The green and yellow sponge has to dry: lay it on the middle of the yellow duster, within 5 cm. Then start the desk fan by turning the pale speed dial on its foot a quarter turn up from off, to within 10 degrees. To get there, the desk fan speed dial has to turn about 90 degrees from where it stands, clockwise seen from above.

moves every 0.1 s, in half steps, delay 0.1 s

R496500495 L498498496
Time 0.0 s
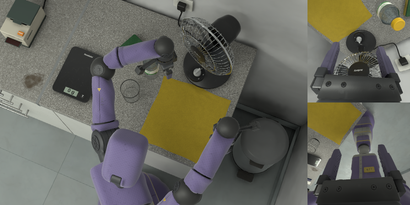C572 R543862332500600500540500408068e514835288 L497882403501600500460500592068e445852390

L497506510
L498516533501498498500e510516507
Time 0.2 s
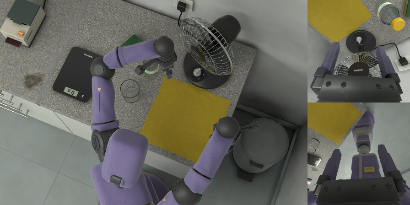C572 R543862332500600500540500408068e514835288 L497882404501600500460500592068e445852390

L496528556504496495500
L493536574505496496500
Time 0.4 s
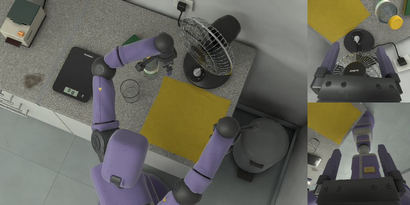C572 R543862332500600500540500408068e514835288 L497885409502600500459501591068e446854390

L489540583506494495500
L488544585506494495500
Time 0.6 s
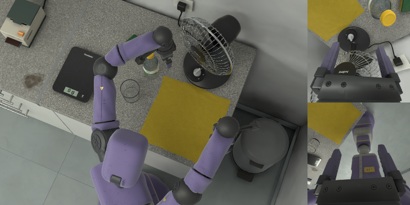C572 R543862333500600500540500408068e514835288 L497889418503600501458500591068e447856391

L483546582507494493500
L478548578510492493500e523532509
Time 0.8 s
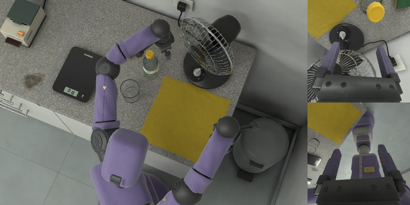C572 R543862333500600500540500408068e514835288 L496894428505600503455500590068e449858392

L471550575510490493500e523530506
L461554571509490491500
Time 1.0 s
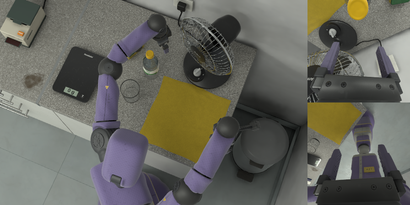C572 R543862333500600500540500408068e514835288 L493900437508599506452498588068e450862393

L452554559511490488500
L440556546512488487500
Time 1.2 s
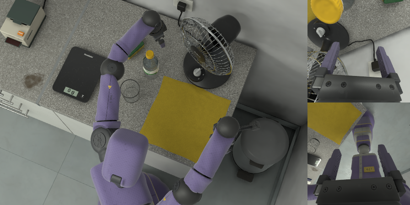C572 R543862333500600500540500408068e514835288 L489906445511599509449498586068e452864394

L427552529512486487500
R496502492 L419548510513484485500
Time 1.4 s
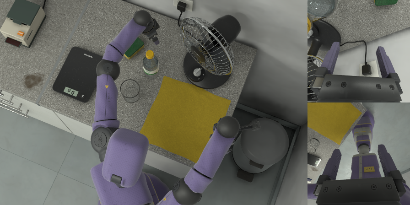C572 R543862333500600500540500408068e514835288 L482913450516598514445497583068e447868394

L415538495514482481500
L414530490514482478500
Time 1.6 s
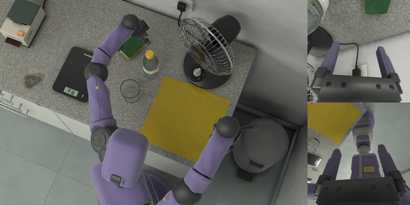C572 R543862333500600500540500408068e514835288 L473918451521596520439497579068e437873394

L427520495511484481500
L448510504508486486500
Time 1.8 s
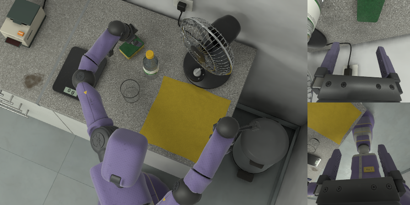C572 R543862332500600500540500408068e514835288 L463921451528592527434498575068e425881390

L473504507504492491500
L489500502
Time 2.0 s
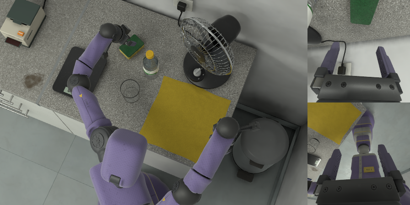C572 R543862332500600500539500408068e514835288 L459922452531590530430500572068e420884387

L497498498
hold
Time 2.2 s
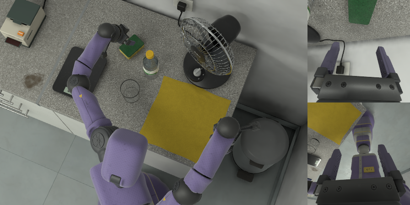C572 R543862332500600499540500408068e514835288 L458922453532590531430500572068e419885387

hold
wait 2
L499496492
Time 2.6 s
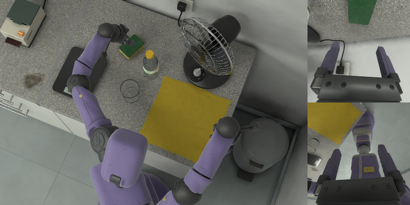C572 R543862332500600500540500408068e514835288 L458922453531590531430500572068e419884387

L500494490
hold
